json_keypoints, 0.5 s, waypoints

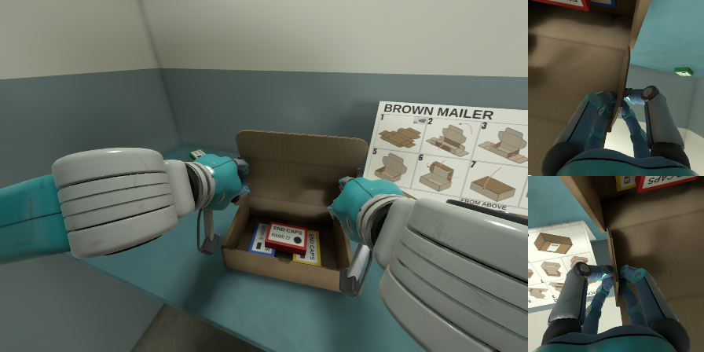R 421 -24 941, 86 14 -49, 32 60 73, 4, tips 0 -12 120, 6 0 123, 0 5 123, -12 0 123. L 404 175 944, 88 1 -48, -41 54 -74, 8, tips 0 14 121, 4 0 122, 0 -7 123, -9 0 121. Base. Head 21 35. Camera 157 31 1142, 77 29 -57, 35 -94 0
{"right": {"points": [318.2, -41.6, 1000.0, 417.6, -31.8, 932.5, 425.3, -17.1, 950.3], "thumb": [0.0, -12.4, 119.7], "index": [6.1, 0.0, 122.5], "middle": [0.0, 5.3, 123.0], "ring": [-11.5, 0.0, 122.5]}, "left": {"points": [299.1, 174.0, 1002.1, 398.7, 182.7, 934.3, 410.0, 167.9, 954.6], "thumb": [0.0, 14.2, 120.9], "index": [4.5, 0.0, 122.3], "middle": [0.0, -6.8, 123.0], "ring": [-9.2, 0.0, 121.0]}, "base": [0.0, 0.0, 0.000], "head": [0.361, 0.603]}

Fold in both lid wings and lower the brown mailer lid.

{"right": {"points": [276.1, -43.2, 936.2, 387.2, -30.4, 891.5, 390.6, -19.1, 907.7], "thumb": [0.0, -10.3, 118.7], "index": [-10.7, 0.0, 111.3], "middle": [0.0, -12.8, 111.3], "ring": [5.7, 2.0, 112.4]}, "left": {"points": [260.0, 169.6, 935.2, 371.4, 178.8, 890.3, 376.9, 168.3, 906.4], "thumb": [0.0, 8.5, 117.7], "index": [-12.1, 0.0, 110.5], "middle": [0.0, 11.6, 111.0], "ring": [3.9, 0.0, 113.4]}, "base": [0.3, 0.0, 0.000], "head": [0.360, 0.604]}
